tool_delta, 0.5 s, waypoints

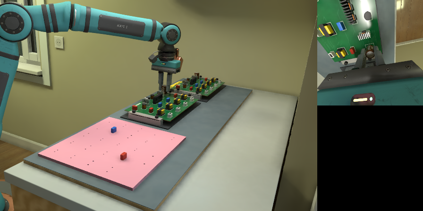R 42 342 1195, 0 100 0, -89 0 46, 23. Camera 409, 2 33 94, 100 -5 0

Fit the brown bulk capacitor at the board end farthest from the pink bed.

R500500507500500500512
